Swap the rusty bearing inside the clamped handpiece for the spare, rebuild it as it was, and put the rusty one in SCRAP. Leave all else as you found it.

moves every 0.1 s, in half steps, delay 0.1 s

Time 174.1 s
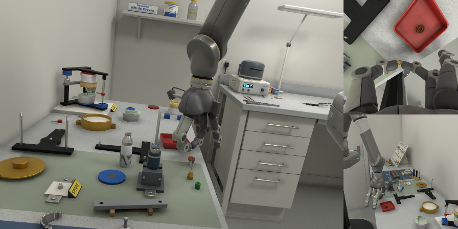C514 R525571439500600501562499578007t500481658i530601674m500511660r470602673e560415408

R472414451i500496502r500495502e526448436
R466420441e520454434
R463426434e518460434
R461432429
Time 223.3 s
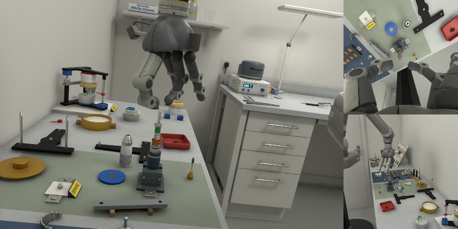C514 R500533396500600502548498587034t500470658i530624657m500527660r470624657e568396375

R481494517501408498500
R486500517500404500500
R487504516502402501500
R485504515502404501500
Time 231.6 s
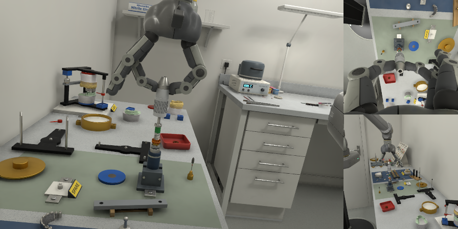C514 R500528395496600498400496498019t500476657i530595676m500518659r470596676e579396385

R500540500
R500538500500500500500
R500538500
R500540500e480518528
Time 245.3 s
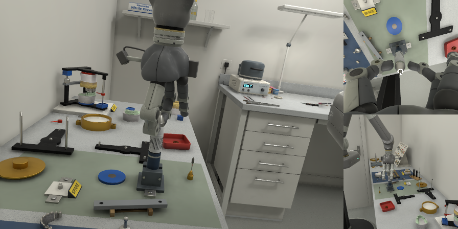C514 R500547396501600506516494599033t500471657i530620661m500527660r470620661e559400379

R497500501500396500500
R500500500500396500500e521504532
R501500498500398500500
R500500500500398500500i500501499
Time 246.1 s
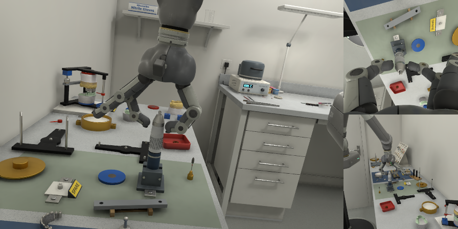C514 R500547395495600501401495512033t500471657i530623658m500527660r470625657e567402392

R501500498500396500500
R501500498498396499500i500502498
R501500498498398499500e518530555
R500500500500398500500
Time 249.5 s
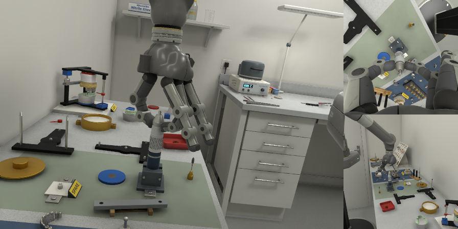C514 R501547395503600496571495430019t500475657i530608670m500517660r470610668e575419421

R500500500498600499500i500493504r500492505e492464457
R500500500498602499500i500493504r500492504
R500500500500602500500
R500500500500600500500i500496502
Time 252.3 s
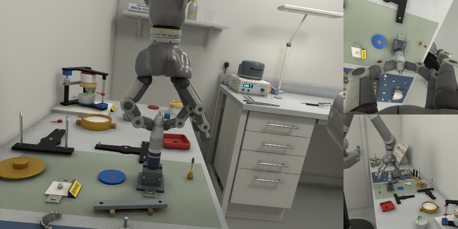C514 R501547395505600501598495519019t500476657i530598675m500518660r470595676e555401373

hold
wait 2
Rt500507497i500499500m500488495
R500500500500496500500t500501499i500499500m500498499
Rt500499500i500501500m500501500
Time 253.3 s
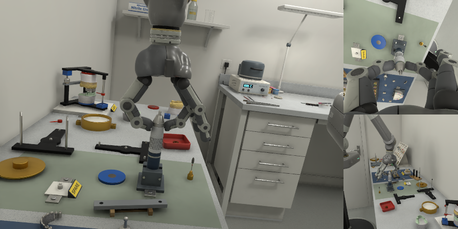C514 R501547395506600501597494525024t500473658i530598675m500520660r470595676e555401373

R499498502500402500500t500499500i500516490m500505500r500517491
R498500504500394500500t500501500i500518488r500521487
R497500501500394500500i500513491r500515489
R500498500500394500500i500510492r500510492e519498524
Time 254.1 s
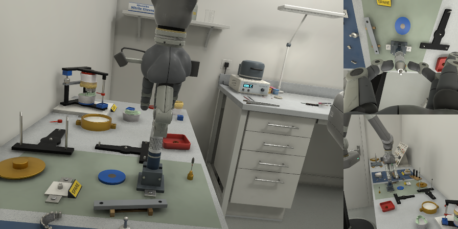C514 R500547395499600506481494598033t500471658i530621661m500527660r470621660e561400381

R500500500498396499500
R500500500498400499500e521508541
R498500499500400500500
R501500498500398500500
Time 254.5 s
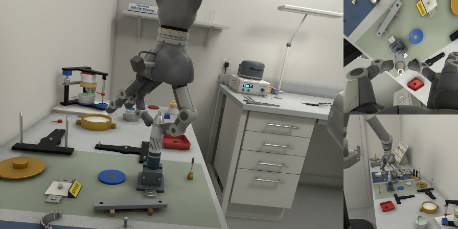C514 R500547395496600503416495554033t500471658i530621660m500527660r470625657e565401388

R499500497500398500500
R498500499498398499500
R500500500498398499500e518522551
R502500501500398500500
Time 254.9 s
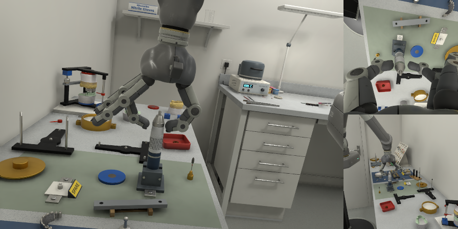C514 R500547395495600499402495479033t500471658i530621660m500527660r470625657e568403396

R503500499500398500500
R501500498500398500500
R500502500500398500500e512528545
R500502500500398500500
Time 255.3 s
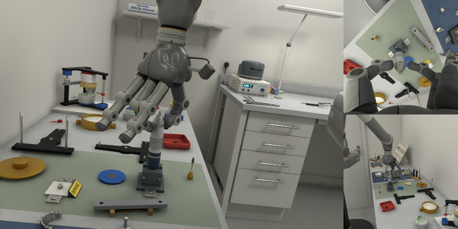C514 R500547394497600496446495416033t500471658i530621660m500527660r470625657e572408406

R501500498500400500500
R501500498500398500500
R502500501500398500500
R502500501500404500500e502524526
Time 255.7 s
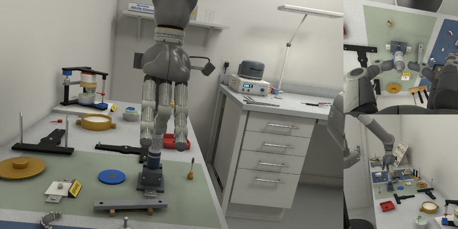C514 R500547394501600495521495402033t500471658i530621660m500527660r470625657e573414414

R500500500500422500500
R500500500500446500500
R500500500500474500500
hold
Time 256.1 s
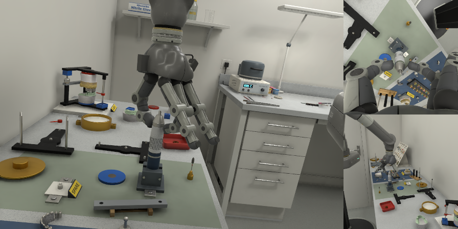C514 R501547394504600496572495431033t500471658i530621660m500527660r470625657e574418419

hold
hold
hold
Rt500505500i500504497m500495500
hold
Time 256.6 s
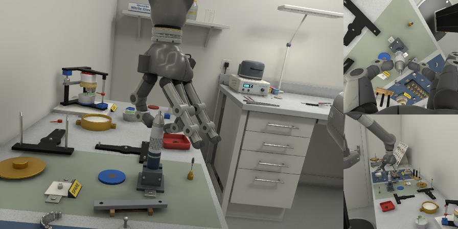C514 R501547394504600496574495433033t500471658i530621660m500527660r470625657e574418419

Rm500495500
Rt500498500m500495500
Rm500495500
Rm500495500
Rt500501499m500499499
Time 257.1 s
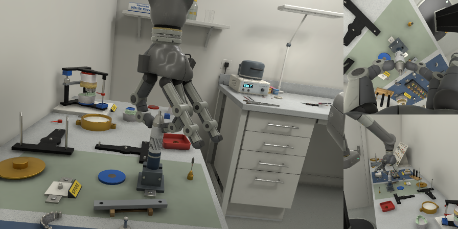C514 R501547394504600496574494433024t500473658i530625657m500520660r470625657e574418419

Rt500508497i500496503m500489494r500496503
Rt500515493i500493506m500480487r500493506
Rt500518491i500493506m500474483r500493506
R500500500500506500500t500516492i500492506m500475485r500492506
R500498500500528500500t500517492i500492506m500474485r500492506
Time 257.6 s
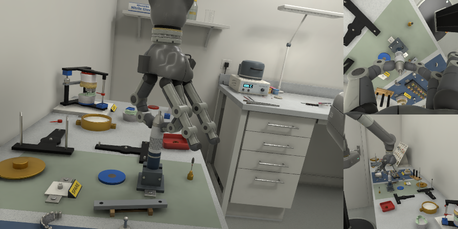C514 R501547394504600496574495433019t500475657i530618662m500517659r470618662e574418419

R500498500501554498500i500492506r500492506
R500500500501578498500t500517491i500492505r500492505e491470463
R500500500500596500500i500492505m500474484r500492505
R500500500500604500500i500492505r500492505
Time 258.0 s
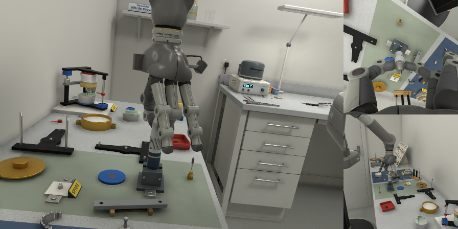C514 R500547394502600496535495407018t500476657i530608670m500517659r470608669e572414414

R500500500499606502500i500492505r500492505
R500500500499606502500
R500500500498604499500
R502500501498604499500
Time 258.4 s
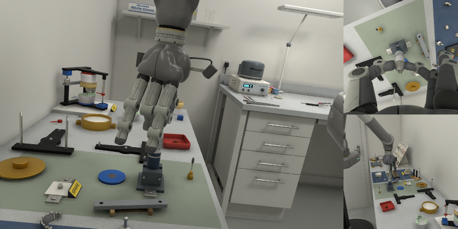C514 R500547394498600496457495410018t500476657i530600675m500517659r470600674e571408406

R502500501500606500500
R503500499500604500500
R503500499500604500500e487482461
R503500499500606500500
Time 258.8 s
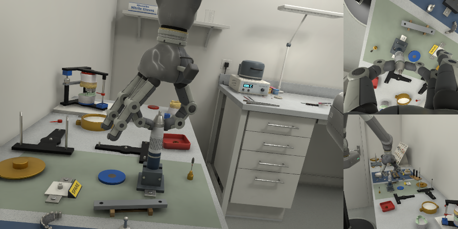C514 R500547395495600498406495467018t500476657i530599675m500517659r470599675e568404396

R503500499500604500500
R503500499500604500500
R501500498500604500500
R501500498502604501500
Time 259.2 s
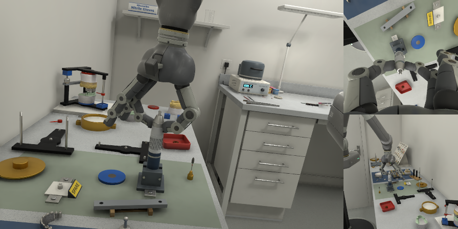C514 R500547395496600502411495545018t500476657i530599675m500517659r470599675e565401388

R501500498502606501500
R501500498500606500500e485498473
R501500498500606500500
R501500498500598500500
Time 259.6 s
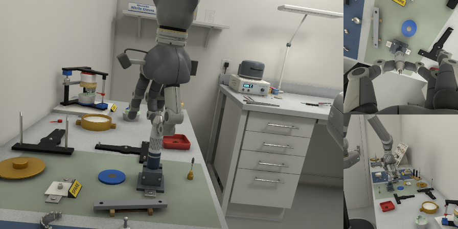C514 R500547396498600504471495596018t500476657i530599675m500517659r470599675e561400380

R501500498500576500500
R501500498502560501500
R501500498503556499500
R501500498501554498500
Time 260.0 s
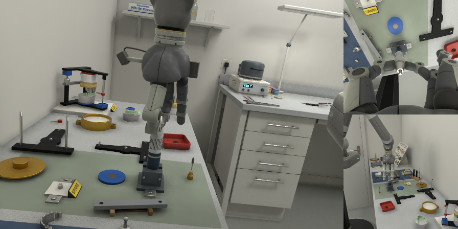C514 R501547396501600505522495597018t500476657i530599675m500517659r470599675e558400376

R500500500500554500500t500516491m500475485
R500500500500554500500t500515492m500476486
R500500500500554500500t500517491m500474484e493502496
R500500500500554500500
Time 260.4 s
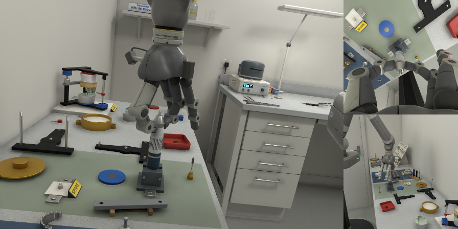C514 R501547395503600504564495577018t500476657i530599675m500518660r470599675e556400373

R501500498500556500500
R500502500500546500500
R499502502500524500500
hold
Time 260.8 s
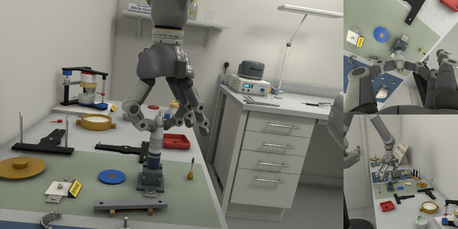C514 R501547395504600502586495550018t500476658i530599675m500517660r470599675e555400372

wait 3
Rt500510495m500484492
R497500505t500501500m500498500
Rt500499500m500501500
Rt500497500m500502500
Rt500496499m500503499
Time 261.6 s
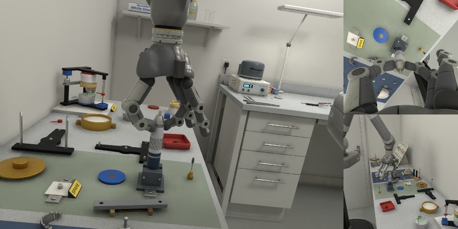C514 R501547395504600502587495549019t500475658i530599675m500518660r470599675e555400372

Rt500493500i500506497m500508500r500506497
Ri500514491m500509500r500514491
Rt500498500i500518488m500506500r500514491
Ri500516489r500512492
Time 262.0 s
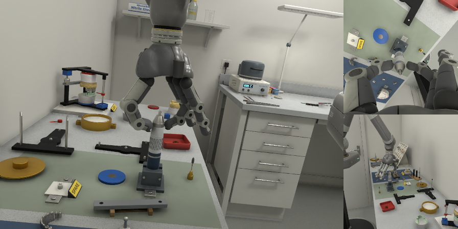C514 R501547395504600502587495549033t500469658i530605672m500525660r470605672e555400372

Rt500502500i500512490r500513490
Ri500507494r500510492
Ri500505496
Rr500504496
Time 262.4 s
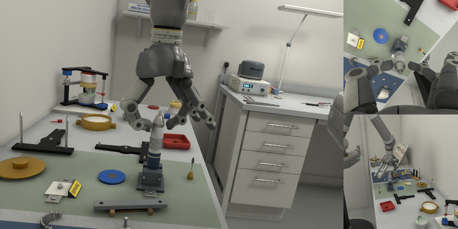C514 R501547395504600502587495549035t500470658i530619662m500528660r470621661e555400372

Ri500504496
R500498500r500502498
Rr500504496
R500490500
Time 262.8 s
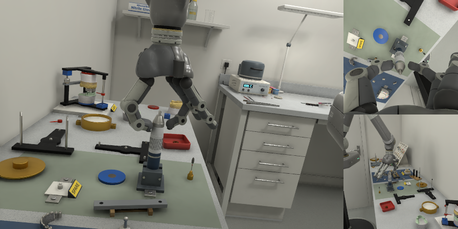C514 R501547395504600502587495549034t500470658i530624658m500528660r470621660e555400372

R500476500
R500458500
R501446498
R508446502500492500500
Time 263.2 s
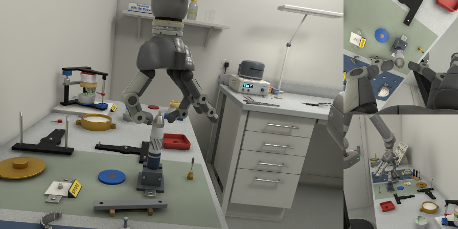C514 R501543395504600502587495549034t500470658i530624657m500528660r470622660e559398370

R521458512500472500500
R533478518500454500500
R539498521497444501500
R540512519496438503500
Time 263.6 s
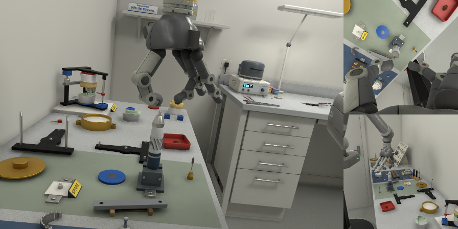C514 R505533397503600503576496565034t500470658i530624657m500528660r470622660e568394367

R539522521496436503500
R542534523497444501500
R550554525498466499500
R550574525500484500500
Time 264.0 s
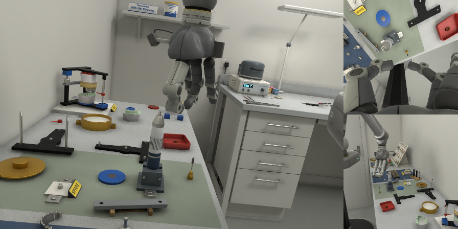C514 R514537402500600502539498592034t500470658i530624657m500528660r470622660e571394371

R542590523e459528558
R530588516500500500500
R517570507
R506546501
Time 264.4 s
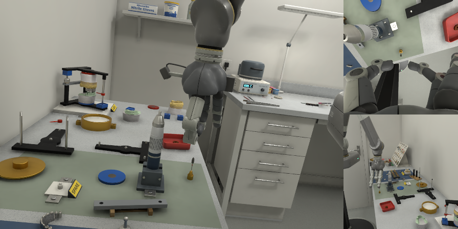C514 R523555407500600501532499595034t500470658i530624657m500528660r470622660e563399382

R503520499
hold
hold
hold
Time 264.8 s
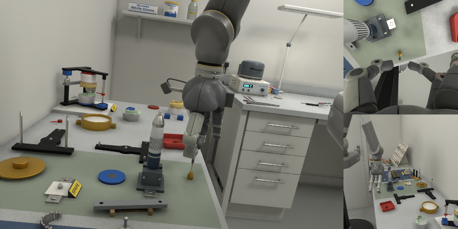C514 R524562407500600501532499595034t500470658i530624657m500528660r470622660e558402385

hold
hold
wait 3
R500516500
R500534500
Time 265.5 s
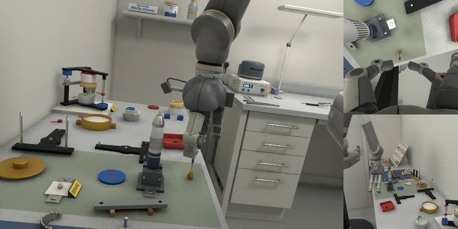C514 R524562407500600501532499595034t500470658i530624657m500528660r470622660e558402385

R497542501
R498542499
R501542498
R500542500
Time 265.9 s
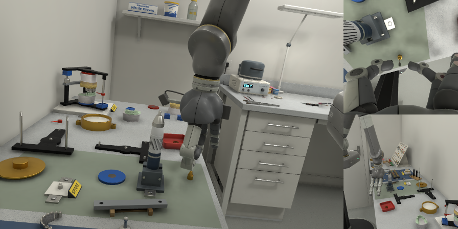C514 R523570407500600501532499595034t500470658i530624657m500528660r470622660e551408389

R500532500
R500520500
hold
R500502500
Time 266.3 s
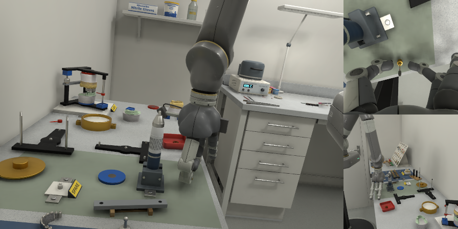C514 R523577407500600501532499595034t500470658i530624657m500528660r470622660e546413392

R500500500
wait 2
Rt500505500m500495500r500503497
hold
Rm500495500
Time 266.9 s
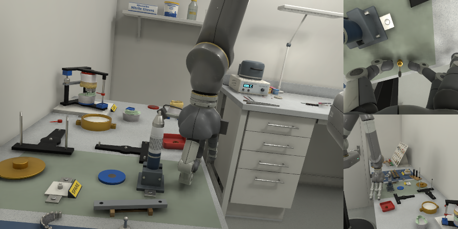C514 R524577407500600501532499595034t500470658i530624657m500528660r470622660e545413392

Rt500503500m500495500
Rt500502500m500495500
Rt500503500m500495500
Rt500503500m500495500
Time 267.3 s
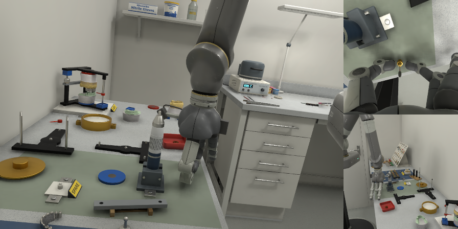C514 R524577407500600501532499595022t500475658i530624657m500520660r470621660e545413392

Rt500504500m500495500
Rt500504500m500495500
Rt500504500m500495500
Rt500504499m500495500
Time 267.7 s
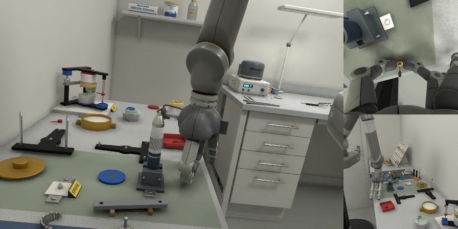C514 R524577407500600501532499595012t500479658i530624657m500515660r470621660e545413392

Rt500505499m500495500
Rt500500499m500499500
Rt500501499i500497503m500497498r500502498
Ri500494505r500499501
